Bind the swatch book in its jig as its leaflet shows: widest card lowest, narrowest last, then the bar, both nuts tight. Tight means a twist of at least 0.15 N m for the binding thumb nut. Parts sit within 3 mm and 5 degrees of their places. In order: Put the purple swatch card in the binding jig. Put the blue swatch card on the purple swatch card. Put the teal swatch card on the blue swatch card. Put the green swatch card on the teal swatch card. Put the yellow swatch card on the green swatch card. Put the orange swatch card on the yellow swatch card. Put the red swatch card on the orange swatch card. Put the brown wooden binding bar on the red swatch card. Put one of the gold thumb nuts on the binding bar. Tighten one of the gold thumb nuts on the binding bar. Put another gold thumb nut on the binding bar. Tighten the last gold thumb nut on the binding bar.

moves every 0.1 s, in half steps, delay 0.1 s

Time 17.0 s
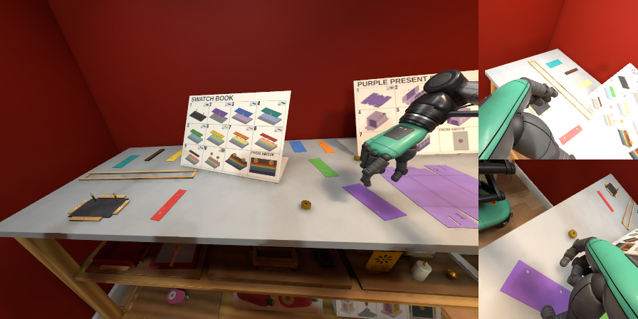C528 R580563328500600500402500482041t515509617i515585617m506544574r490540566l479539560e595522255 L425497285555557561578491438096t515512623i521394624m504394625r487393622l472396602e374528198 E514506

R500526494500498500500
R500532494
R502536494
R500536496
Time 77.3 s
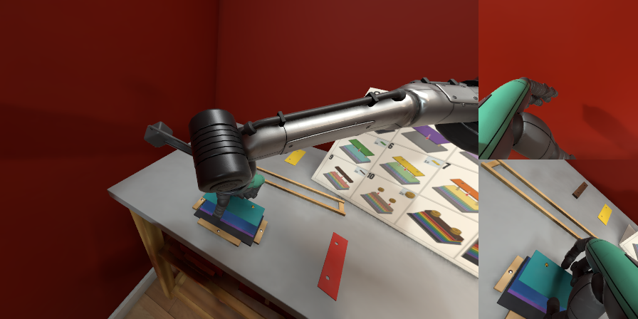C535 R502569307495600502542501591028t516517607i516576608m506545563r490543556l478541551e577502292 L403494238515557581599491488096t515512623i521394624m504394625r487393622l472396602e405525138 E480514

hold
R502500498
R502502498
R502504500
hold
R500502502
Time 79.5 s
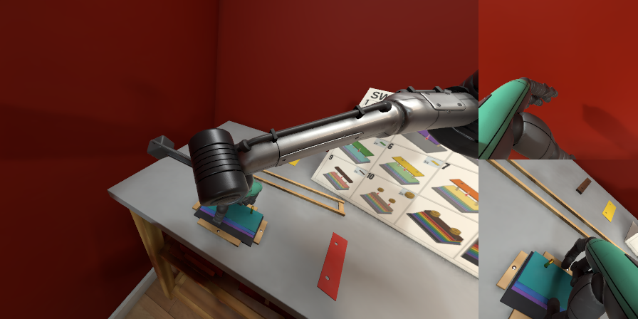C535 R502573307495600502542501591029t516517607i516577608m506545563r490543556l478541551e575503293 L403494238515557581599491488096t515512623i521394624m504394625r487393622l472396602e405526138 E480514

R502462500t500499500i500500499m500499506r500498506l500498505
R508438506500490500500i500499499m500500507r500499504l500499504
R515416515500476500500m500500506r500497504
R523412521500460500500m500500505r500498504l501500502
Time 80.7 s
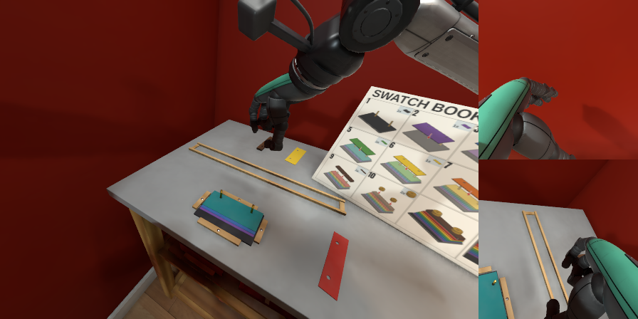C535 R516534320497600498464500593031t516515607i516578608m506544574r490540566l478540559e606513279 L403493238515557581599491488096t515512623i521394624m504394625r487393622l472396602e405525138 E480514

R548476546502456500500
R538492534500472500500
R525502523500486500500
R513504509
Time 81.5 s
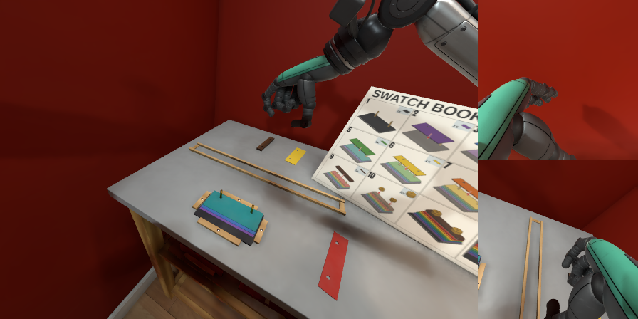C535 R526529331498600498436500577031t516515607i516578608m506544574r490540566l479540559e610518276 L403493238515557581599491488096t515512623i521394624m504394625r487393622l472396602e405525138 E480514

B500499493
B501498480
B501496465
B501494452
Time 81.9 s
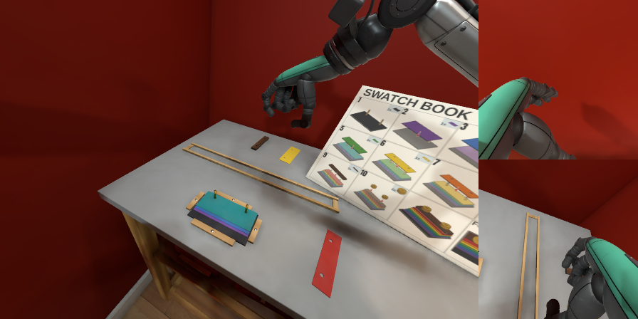C535 R526529331498600499436500577031t516515607i516578608m506544574r490540566l479540559e609518278 L403493238515557581599490488096t515512623i521394624m504394625r487393622l472396602e406525137 E480514

B501492442
B502492433
B502491427
B501491424
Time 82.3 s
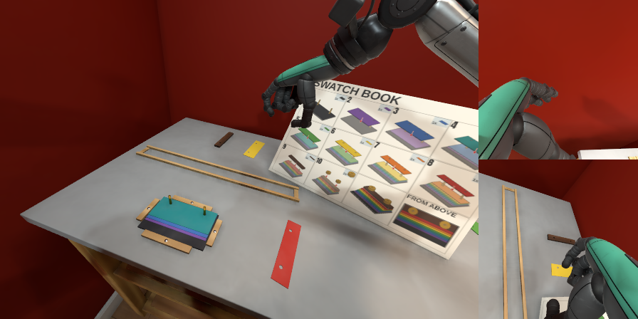C535 R526529331498600498436500577031t516515607i516578608m506544574r490540566l479540559e607518279 L403493238515557581599491488096t515512623i521394624m504394625r487393622l472396602e406525135 E480514

B501491425
B502491429
B502492436
B501493445
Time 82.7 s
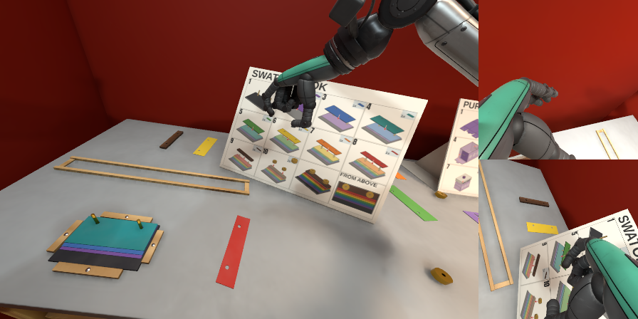C535 R526529331498600498436500577031t516515607i516578608m506544574r490540566l479540559e607518278 L403493238515557581599491488096t515512623i521394624m504394625r487393622l472396602e405525136 E480514

B501495457
B501496471
B500498486
hold
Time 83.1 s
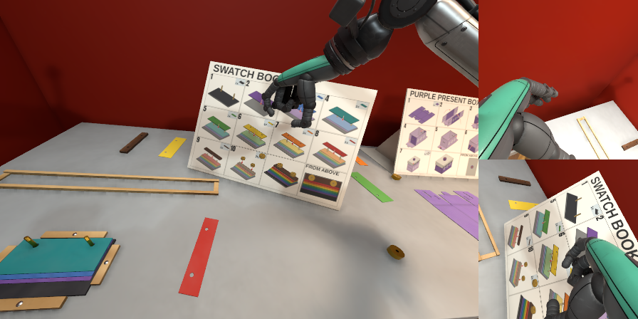C535 R526529331498600498436500577031t516515607i516578608m506544574r490540566l479540559e609518277 L403493238515557581599491488096t515512623i521394624m504394625r487393622l472396602e405525138 E480514

hold
hold
hold
R502508494500498500500
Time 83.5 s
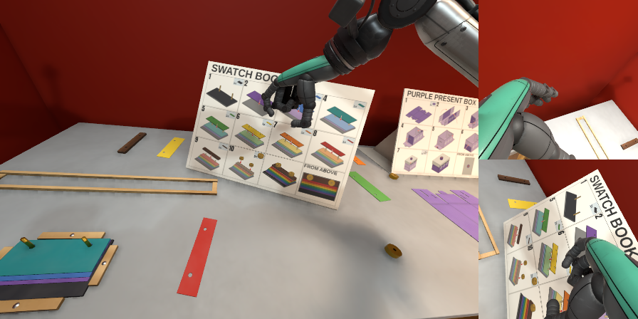C535 R526529331498600498436500577031t516515607i516578608m506544574r490540566l479540559e610518276 L403493238515557581599491488096t515512623i521394624m504394625r487393622l472396602e405525138 E480514

R499518488500492500500
R485524487500478500500
R465522486502462500500
R443494483502454498500
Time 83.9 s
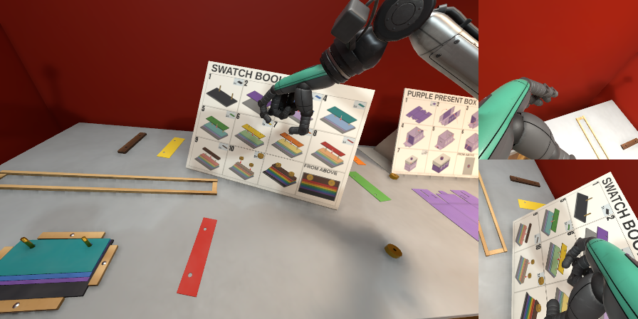C535 R524533329498600498428500569031t516515607i516578608m506544574r490540566l479540559e611520276 L403493238515557581599491488096t515512623i521394624m504394625r487393622l472396602e405525138 E480514

R441462481502452498500
R485444481502446498500
R543442482502442500500
R589452485500444502500e517502481
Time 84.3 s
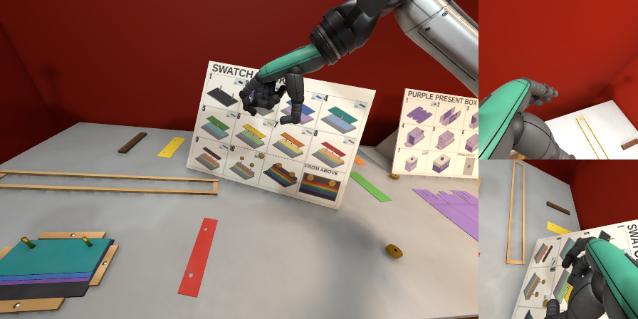C535 R518526325501600500407501537031t516515607i516578608m506544574r490540566l479540559e606517281 L403493238515557581599490488096t515512623i521394624m504394625r487393622l472396602e405525138 E480514

R614466488498448502500
R624484492498452500500
R626500493500454500500
R626514497500460498500
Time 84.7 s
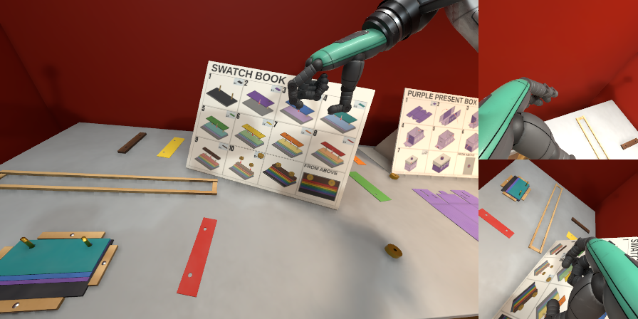C535 R541520324499600500400499501031t516515607i516578608m506544574r490540566l479540559e610519277 L403493238515557581599491488096t515512623i521394624m504394625r487393622l472396602e405525138 E480514

R628526499498468498500
R624536502498476498500
R622546504498482498500
R617556508498488498500
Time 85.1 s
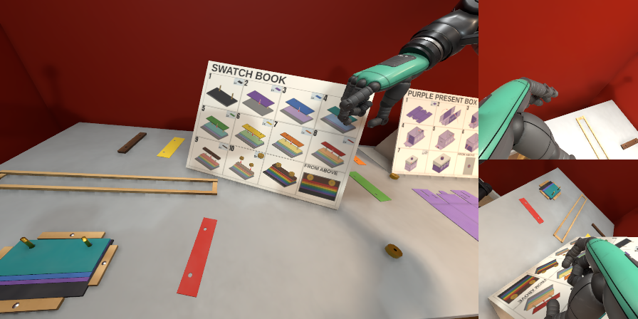C535 R567526325499600500402499479031t516515607i516578608m506544574r490540566l479540559e615524272 L403493238515557581599491488096t515512623i521394624m504394625r487393622l472396602e405525138 E480514

R615562510498494498500
R609570512500496498500
R603576515e511510481
R597582519e507508490
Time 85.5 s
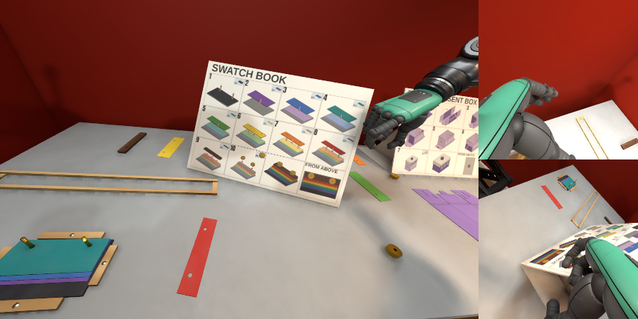C535 R589539329499600500404499474031t516515607i516578608m506544574r490540566l479540559e619529267 L403493238515557581599491488096t515512623i521394624m504394625r487393622l472396602e405525138 E480514

R591584521e502506500
R577586524e499508510
R564580529500502496500e493504518
R548568528e489502525
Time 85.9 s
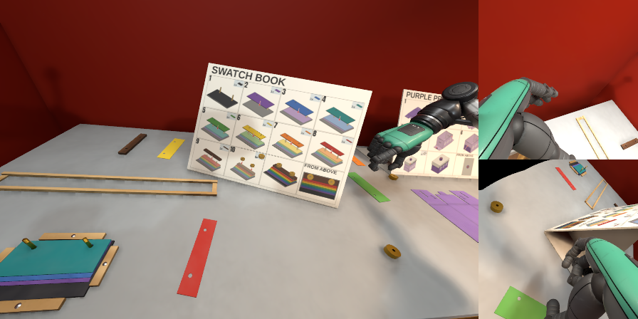C535 R607558335499600500404499474031t516515607i516578608m506544574r490540566l479540559e619531267 L403494238515557581599491488096t515512623i521394624m504394625r487393622l472396602e405526138 E480514

R531554526e485498527
R515536521
R505520514
R502510506
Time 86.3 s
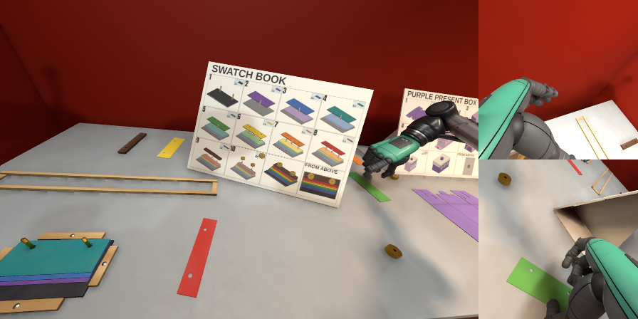C535 R612568341499600499403499474031t516515607i516578608m506544574r490540566l479540559e616530272 L403494238515557581599491488096t515512623i521394624m504394625r487393622l472396602e405525138 E480514

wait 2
R500498500
hold
R498504502
R496512502500498500500
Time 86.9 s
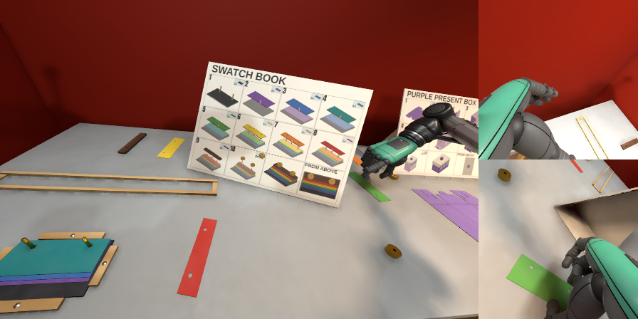C535 R612568341500600500403500474031t516515607i516578608m506544574r490540566l479540559e615530273 L403494238515557581599491488096t515512623i521394624m504394625r487393622l472396602e405525138 E480514

R494522502
R494526500
R498524500
R500520500
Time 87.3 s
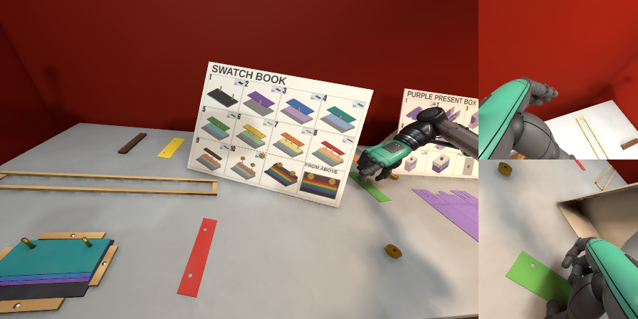C535 R611572342500600500404500474031t516515607i516578608m506544574r490540566l479540559e615531273 L403494238515557581599491488096t515512623i521394624m504394625r487393622l472396602e405525138 E480514

R500516500
R500512498t500502499i500497500
R500508500t501504499i501495500
R500506500t501504499
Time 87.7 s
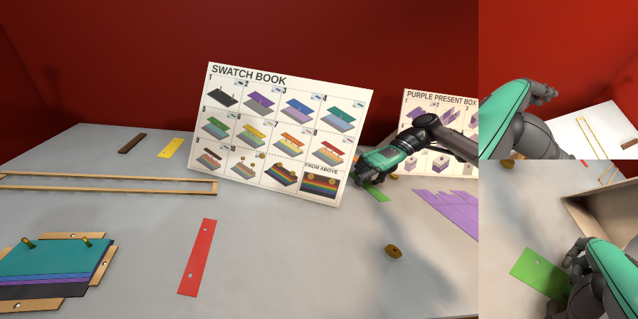C535 R611576342500600500404500474030t516516607i516578608m506544574r490540566l479540559e616532272 L403494238515557581599491488096t515512623i521394624m504394625r487393622l472396602e405525138 E480514

R500506500t501505500i501495500
Ri500495500
R502500500t500499500i500499500
R502494500t500502499i500497499m500500499r500500499l500500499
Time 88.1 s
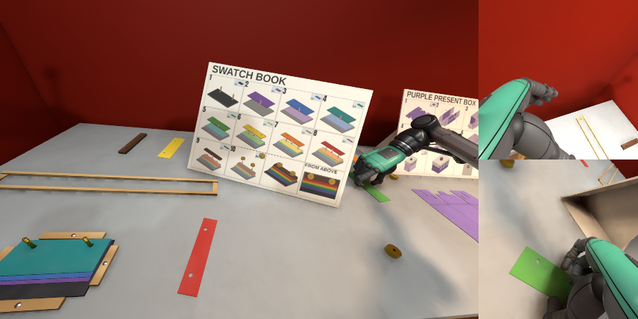C535 R611577342500600500404500474025t516519607i516574607m506544574r490540566l479540559e616532273 L403494238515557581599490488096t515512623i521394624m504394625r487393622l472396602e405525138 E480514

R502486500t500505498i501495498m500500497r500500497l500500497
R500476500t500507498i501494498
R500470500m500500497r500500497
R500472500m500500497r500500497l501501498
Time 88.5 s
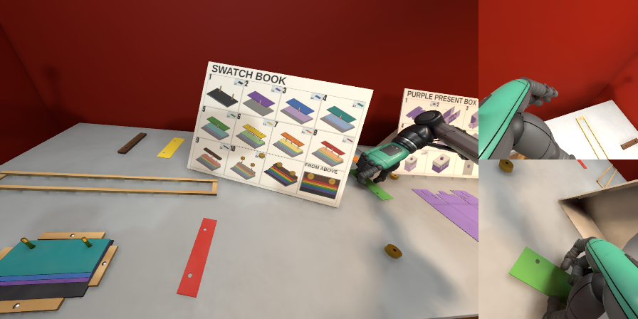C535 R611573342500600500404500474025t517519606i517574607m506544571r490540563l479540557e615532272 L403493238515557581599491488096t515512623i521394624m504394625r487393622l472396602e405525138 E480514

R500484500m500500497l501501498
R500494500m500500497r500500497l500501498
hold
Ri501493498m500500497r500501497l500500498
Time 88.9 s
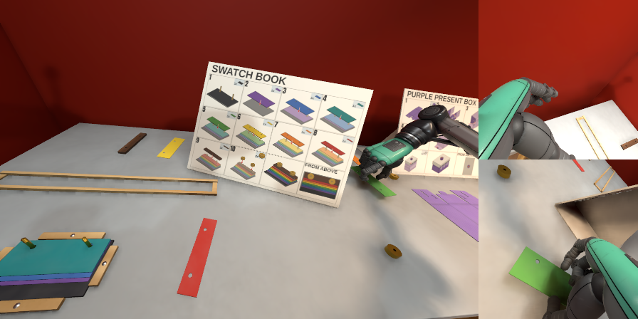C535 R611570342500600500404500474025t517519607i517574607m506544568r490540560l479541554e615531273 L403494238515557581599491488096t515512623i521394624m504394625r487393622l472396602e405525138 E480514

R500498500
R504490508502508498500m500500497r500501498l500501498
R509476520504520496500
R512444531505532490500m500501498r500501498l500501498
